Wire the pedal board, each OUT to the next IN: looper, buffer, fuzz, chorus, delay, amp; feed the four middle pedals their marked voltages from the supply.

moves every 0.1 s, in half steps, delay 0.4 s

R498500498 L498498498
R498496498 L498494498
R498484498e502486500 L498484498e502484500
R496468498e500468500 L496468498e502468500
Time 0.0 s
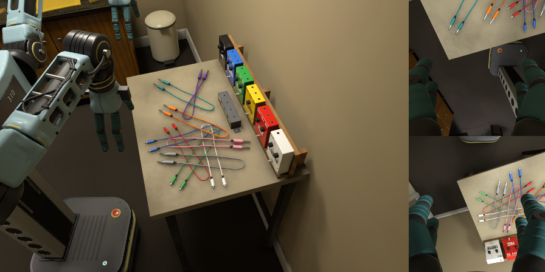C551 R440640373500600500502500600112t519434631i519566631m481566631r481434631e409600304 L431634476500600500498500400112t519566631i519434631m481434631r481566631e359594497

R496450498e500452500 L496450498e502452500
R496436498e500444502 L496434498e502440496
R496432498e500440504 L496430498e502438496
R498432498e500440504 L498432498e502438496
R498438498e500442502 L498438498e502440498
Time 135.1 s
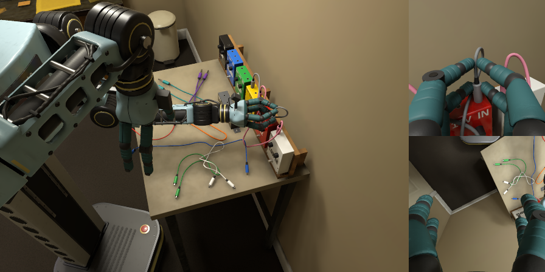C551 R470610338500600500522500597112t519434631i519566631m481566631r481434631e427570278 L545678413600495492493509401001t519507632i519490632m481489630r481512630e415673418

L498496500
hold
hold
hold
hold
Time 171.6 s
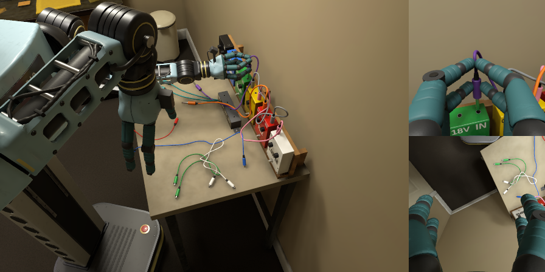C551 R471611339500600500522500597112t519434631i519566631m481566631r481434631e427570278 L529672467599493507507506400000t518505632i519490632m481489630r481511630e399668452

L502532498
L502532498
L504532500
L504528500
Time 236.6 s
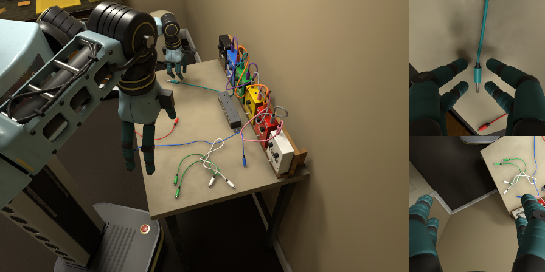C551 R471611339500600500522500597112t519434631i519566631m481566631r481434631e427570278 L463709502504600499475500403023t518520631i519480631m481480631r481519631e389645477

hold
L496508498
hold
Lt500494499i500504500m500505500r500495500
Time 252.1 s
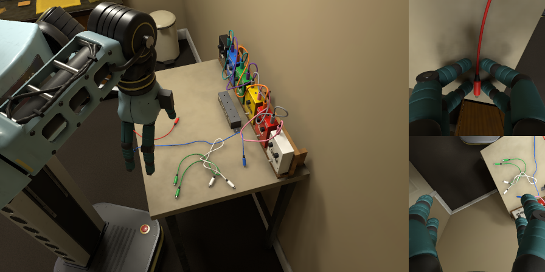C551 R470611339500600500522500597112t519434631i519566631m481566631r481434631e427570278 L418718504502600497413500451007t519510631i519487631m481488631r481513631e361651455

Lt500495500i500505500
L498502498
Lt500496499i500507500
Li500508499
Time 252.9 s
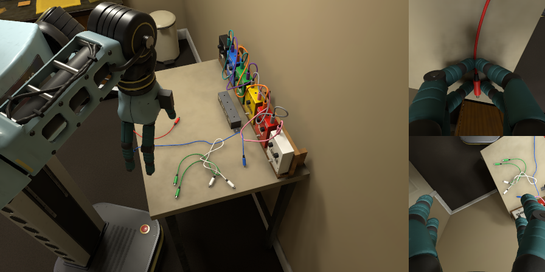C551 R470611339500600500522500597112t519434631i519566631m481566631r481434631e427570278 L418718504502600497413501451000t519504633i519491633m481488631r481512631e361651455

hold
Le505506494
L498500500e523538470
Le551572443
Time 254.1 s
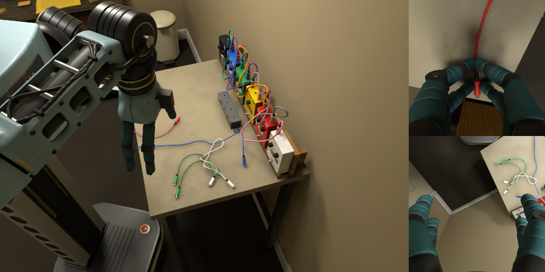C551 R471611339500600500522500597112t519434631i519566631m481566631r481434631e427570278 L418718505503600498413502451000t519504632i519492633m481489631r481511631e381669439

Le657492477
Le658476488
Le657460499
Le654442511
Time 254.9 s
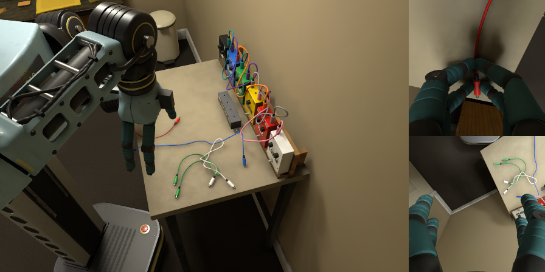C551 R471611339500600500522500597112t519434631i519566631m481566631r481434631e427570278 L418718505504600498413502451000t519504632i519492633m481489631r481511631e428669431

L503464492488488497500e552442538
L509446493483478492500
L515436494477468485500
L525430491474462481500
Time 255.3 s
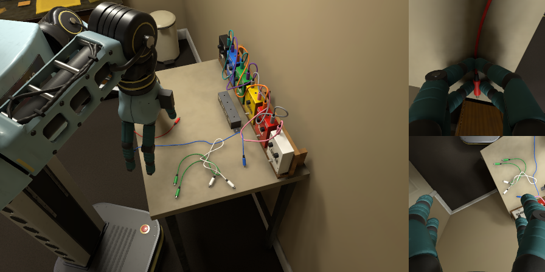C551 R471611339500600500522500597112t519434631i519566631m481566631r481434631e427570278 L418718505504600498413502450000t519504632i519492633m481489631r481511631e447656437

L536432486474460479500e531438548
L544438481476458477500e539420545
L551446478476458477500e544404541
L553456476479458475500e540396539
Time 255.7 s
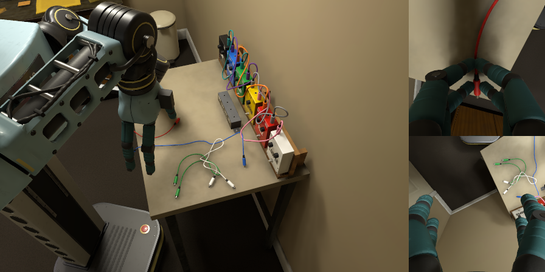C551 R470611339500600500522500597112t519434631i519566631m481566631r481434631e426570278 L420710504510599489420501440000t519503632i519492633m481489631r481511631e451649444

L555464474479458475500e534392536
L555472472483456474500e527402527
L555476472483456474500e520422516
L555482472487456474500
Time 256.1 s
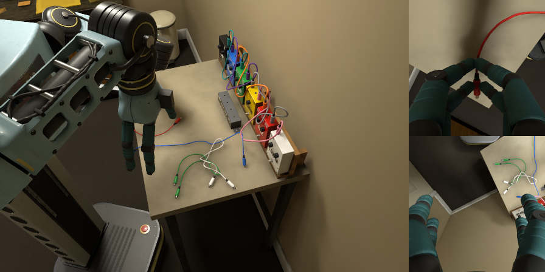C551 R471611339500600500522500597112t519434631i519566631m481566631r481434631e426570278 L428700501525595481436501423000t519503632i519492633m481489631r481511631e458635450

L555486472487454474500
L553490472491454473500t500493497i500509496m500505498r500495498
L553492472491454473500t500494497
L551494474493454473500i500508496
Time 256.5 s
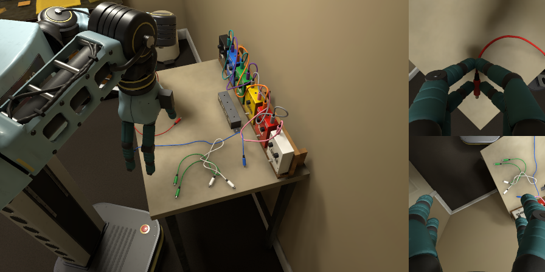C551 R471611339500600500522500597112t519434631i519566631m481566631r481434631e426570278 L437696497542588480456501410000t519503632i519492633m481489631r481511631e462622454

L551496474495454473500i500509496m500506498r500494498
L551500472497454472500
L551502472499454472500t500493497i500510496
L554504470501456472500
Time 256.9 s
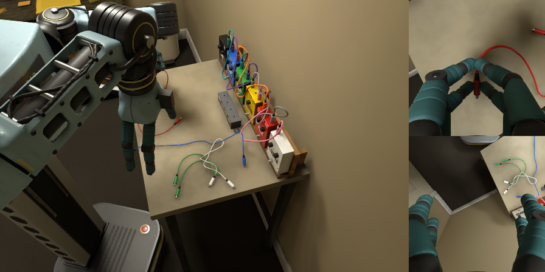C551 R471611339500600500522500597112t519434631i519566631m481566631r481434631e426570278 L447694493559580489480501402000t519503632i519492633m481489631r481511631e464615452

L556506468503456472500
L558508466505456470500
Re500500500 L555506478509458473500e514500461
L543504497512466479500e535576367
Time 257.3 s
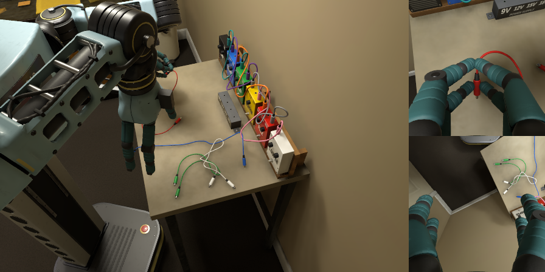C551 R471611339500600500522500597112t519434631i519566631m481566631r481434631e426570278 L455694489571570504506500400000t519503632i519492632m481489631r481511631e465608451

L538506482508480481500e525648275
L534510468502490482500e502650281
L533512457500494480500e483604343
L528510465502494482500e482552409
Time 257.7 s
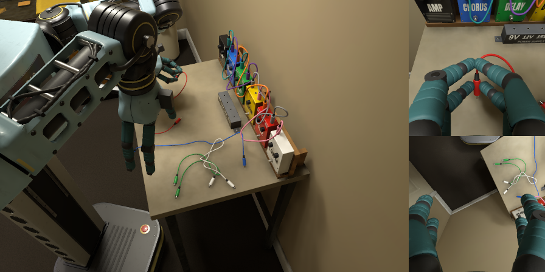C551 R470611339500600500522500597112t519434631i519566631m481566631r481434631e426570278 L465695486578558525529501404000t519503632i519492632m481489631r481511631e467608445

L525510477504494484500e490520447
L541514478506498479500e485528454
L564522471512506469500e473548451
L576528468514516463500e461570451
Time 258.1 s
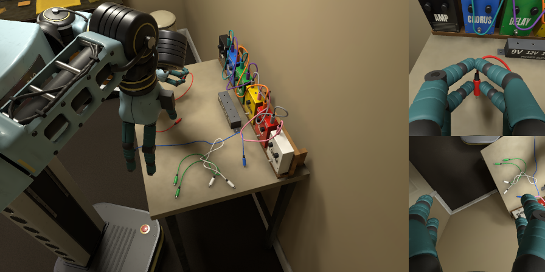C551 R471611338500600500522500597112t519434631i519566631m481566631r481434631e426570278 L471696483580550532536501407000t519503632i519492632m481489631r481511631e468626418

L576532468512528463500e450588464
L569532476510536465500e440598481
L561530481508542469500e434600499
L554530488505544470500e432596518
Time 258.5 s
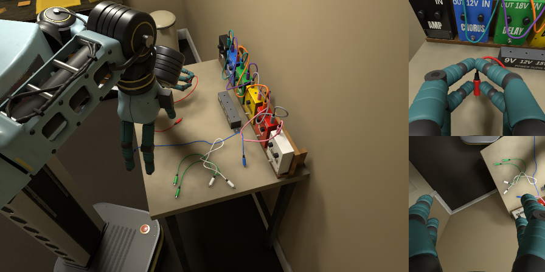C551 R470611339500600500522500597112t519434631i519566631m481566631r481434631e426570278 L479699480586538533536500407000t519503632i519492632m481489631r481511631e465632410

L549530491503544474500e435586537
L537524492502536480500e449564539
hold
hold
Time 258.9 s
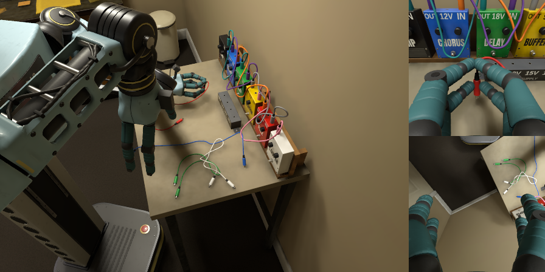C551 R470611339500600500522500597112t519434631i519566631m481566631r481434631e426570278 L490703476596520518518500402000t519503632i519492632m481489631r481511631e455648409

hold
L498498498500502500500
L498498500
hold
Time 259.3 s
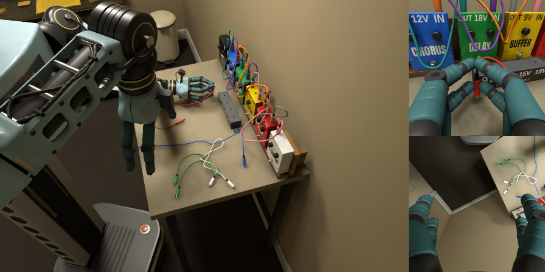C551 R471611339500600500522500597112t519434631i519566631m481566631r481434631e426570278 L496707475600509501501500400000t519503632i519492632m481489631r481511631e449656414

hold
hold
hold
hold
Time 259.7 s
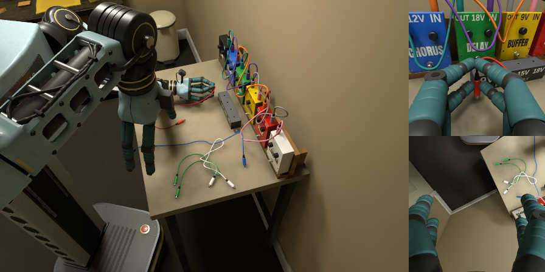C551 R471611339500600500522500597112t519434631i519566631m481566631r481434631e426570278 L496707475600509500500500400000t519503632i519492632m481489631r481511631e449656414

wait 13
L500500498
L510502499t500494498i500509497m500505498r500495499e494504495
L522504498i500508497m500504498r500496499e489508493
L525504497t500495498e491508493
L523502496i500507497m500503499r500497499
L518500498
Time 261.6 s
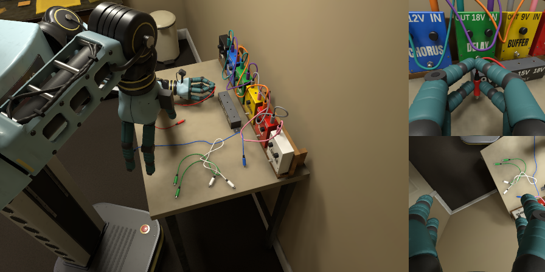C551 R471611339500600500522500597112t519434631i519566631m481566631r481434631e426570278 L497707475600509500500500400000t519503632i519491633m481489631r481511631e448656414

L516498500
Lt500496498m500502499
hold
hold
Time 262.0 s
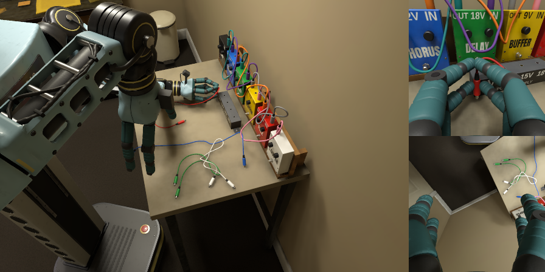C551 R471611339500600500522500597112t519434631i519566631m481566631r481434631e426570278 L501708474600509500500500400000t519503632i519491633m481489631r481512632e447657413

L506498501i500507498r500497499
hold
hold
hold
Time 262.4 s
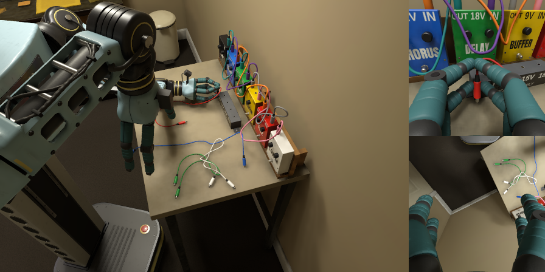C551 R470611339500600500522500597112t519434631i519566631m481566631r481434631e426570278 L501708474600510499499500400000t519503632i519491633m481489631r481512631e447657413

hold
L492498501t500492497i500512495m500508498r500492498
L480494500500500498500t500488494i500519491m500515494r500484494
L474480495501508494500t500483491i500526485m500522489r500477489e486510496
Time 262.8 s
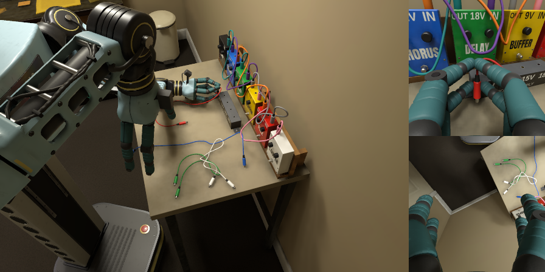C551 R470611339500600500522500597112t519434631i519566631m481566631r481434631e426570278 L502708474600510499499500400000t519503632i519491633m481489631r481512631e447657413

L477464485499514488500t500483490i500527484m500523488r500477488e479514494
L500454464500518482500
L526452445498514478500
L549462437498500478500
L563474439500484482500
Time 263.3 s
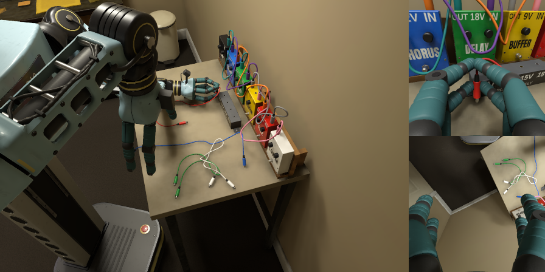C551 R471611339500600500522500597112t519434631i519566631m481566631r481434631e426570278 L500706474600508498498500400000t519502632i519492633m481489631r481511631e446658412

L562484451500474486500
L552492466499472490500
L532496479499480494500
L517498490
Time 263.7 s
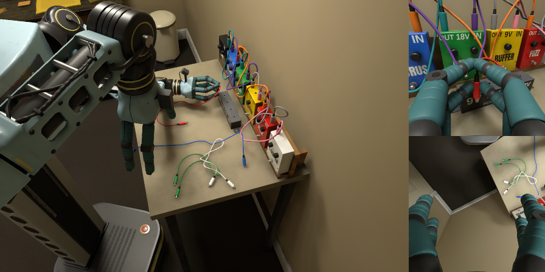C551 R470611339500600500522500597112t519434631i519566631m481566631r481434631e426570278 L504699466600498493493500400000t519502632i519492633m481489631r481511631e447656407

hold
L500498498500498500500
hold
L498498500
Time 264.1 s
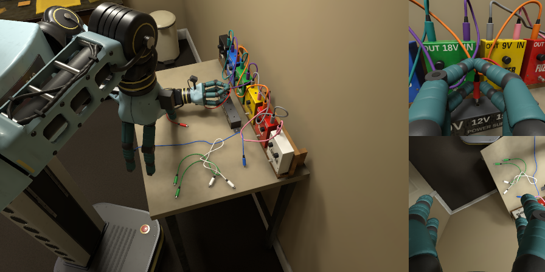C551 R471611338500600500522500597112t519434631i519566631m481566631r481434631e426570278 L512698461600492506506500400000t519502632i519492633m481489631r481511631e449651401

L498500500t500481488i500530481m500526484r500474485
L498508500502500498500t500475484i500537473m500534477r500466478
L498516502504500498500t500475483i500538471m500535476r500465476
L498520502
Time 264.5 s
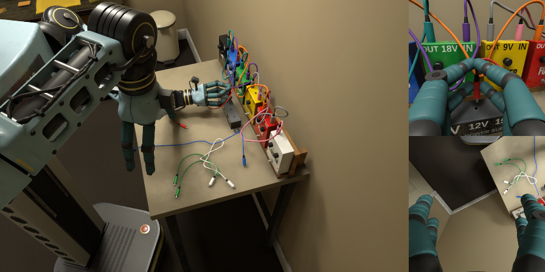C551 R471611339500600500522500597112t519434631i519566631m481566631r481434631e426570278 L512698461599492507507500400000t519502632i519492633m481489631r481511631e449651401

L496520502
L492516499
L486514498
L490514499i500538471
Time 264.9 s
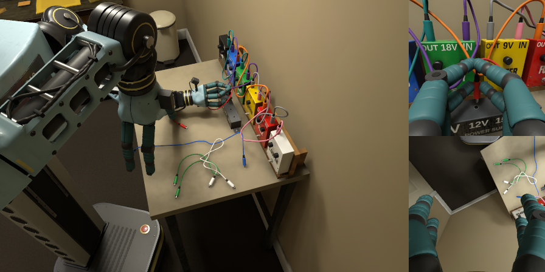C551 R471611339500600500522500597112t519434631i519566631m481566631r481434631e426570278 L512700461599492507507501400000t519501631i519492632m481490631r481510631e448652402

L494516499
L498520500
L498524500
hold
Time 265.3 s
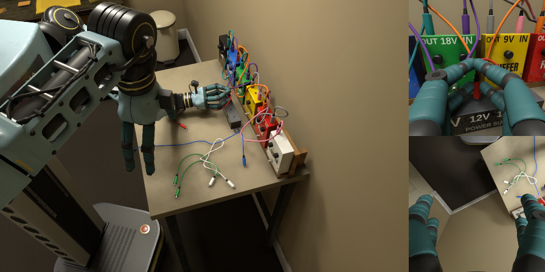C551 R470611338500600500522500597112t519434631i519566631m481566631r481434631e426570278 L512702461599491507507502400000t519501631i519492632m481490631r481510631e447654403

L496522502
hold
hold
hold
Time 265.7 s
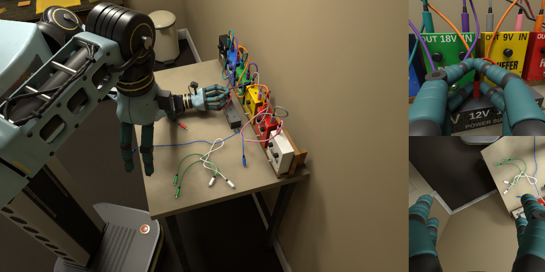C551 R470610338500600500522500597112t519434631i519566631m481566631r481434631e427570278 L512703461599490507507502400000t519501631i519492632m481490631r481510631e447655405

hold
L498508500
L498504500e507494495
L498500500
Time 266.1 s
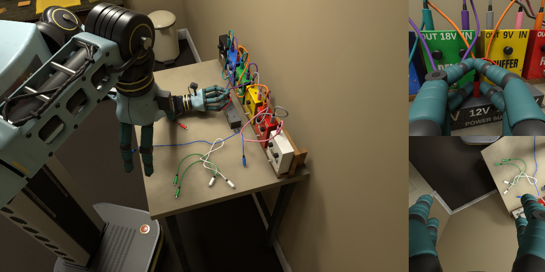C551 R470611338500600500522500597112t519434631i519566631m481566631r481434631e427570278 L511704461599490507507502400000t519501631i519492632m481490631r481510631e447655405

L498498500
L498498500
L498498500
hold
hold
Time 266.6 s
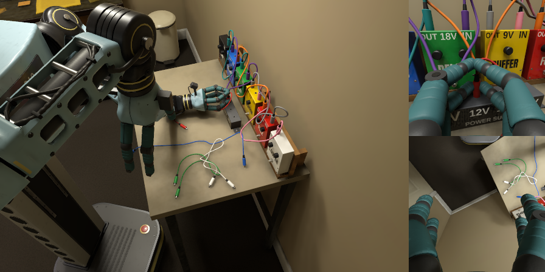C551 R470611338500600500522500597112t519434631i519566631m481566631r481434631e427570278 L511703461599491507507502400000t519501631i519492632m481490631r481510631e447654404

Li500538471
Lt500484489i500529481m500526484r500474484
Lt500502497i500509493m500509495r500492495
Lt500514500i500493498m500495500r500505500
Lt500515500i500490499m500493500r500507500
Lt500512501m500493500r500507500
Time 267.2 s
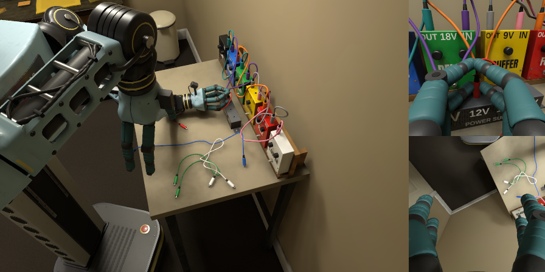C551 R470611339500600500522500597112t519434631i519566631m481566631r481434631e426570278 L511703461599491507507502400000t519501631i519492632m481490631r481510631e448654404

L498498502t500505501i500494501
Lm500499500r500501500
hold
hold
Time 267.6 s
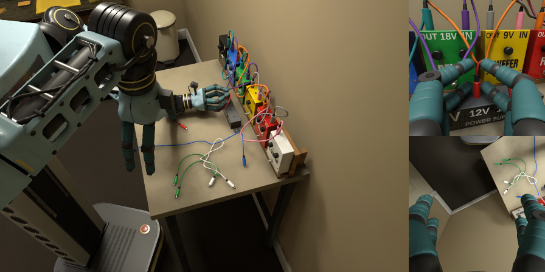C551 R471611339500600500522500597112t519434631i519566631m481566631r481434631e426570278 L511703461599491507507502400014t519516631i519485631m481484631r481516631e448654404

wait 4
L498500500
hold
hold
hold
L476488497500500504500
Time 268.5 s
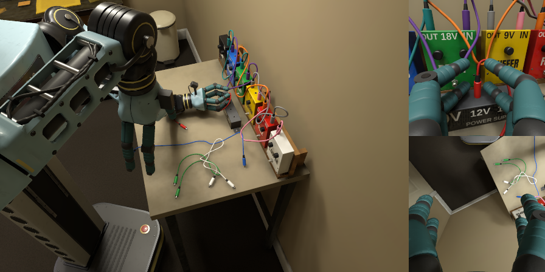C551 R471611339500600500522500597112t519434631i519566631m481566631r481434631e426570278 L511703461599491507507502400018t519517631i519483631m481483631r481517631e448654404

L458478497499500510500
L448472494499498526500
L452472495498498540500t500501499i500499500m500499500r500501500e507458438
L460472494496496552500e523438442
L464472496496496558500t500501500e537422454
L466474496495494560500e546408463
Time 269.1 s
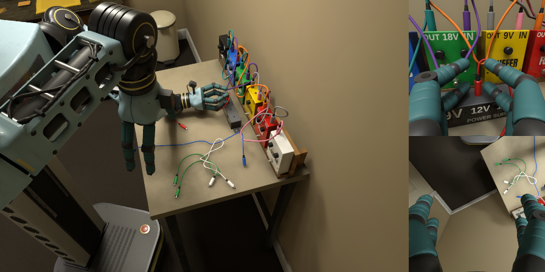C551 R471611339500600500522500597112t519434631i519566631m481566631r481434631e426570278 L508702461600495507507502400018t519517631i519483631m481483631r481517631e447652400

L466476496493492560500e551398474
L466478494491490559500e551388480
L466480494491488559500e548378487
L466480494491486559500e543368495
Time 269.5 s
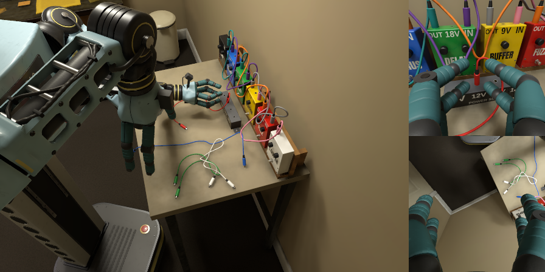C551 R470611339500600500522500597112t519434631i519566631m481566631r481434631e426570278 L502698460597522509508502400020t519518631i519482631m481482631r481518631e452642391

L465480492489484559500e536360502
L463480492487480559500e531352512
L463480490486478557500e521344525
L463480490484474555500e512346536
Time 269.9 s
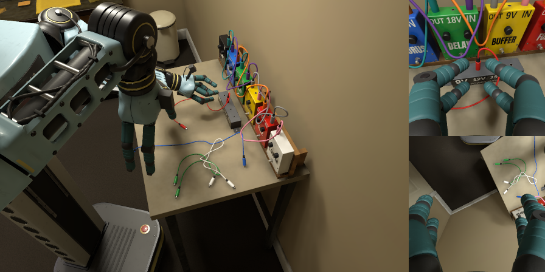C551 R471611339500600500522500597112t519434631i519566631m481566631r481434631e426570278 L497696460585552513514502401020t519518631i519482631m481482631r481518631e459624389

L461480490484470551500e500360534
L461480490483466546500e492376537
L461480490483460542500e485386541
L463482490482456538500e485400547
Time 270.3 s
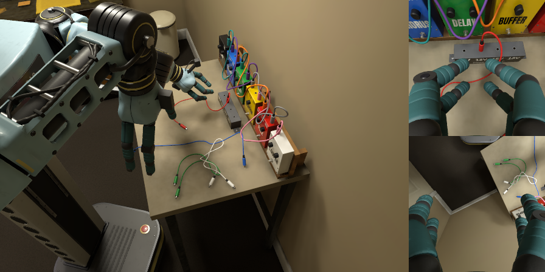C551 R471611339500600500522500597112t519434631i519566631m481566631r481434631e426570278 L491693459563576517525501403020t519518631i519482631m481482631r481518631e463601391

L463484490482452534500e484406557
L463484488483450528500
L463486488483448524500e483418581
L466488484484446518500e483438564
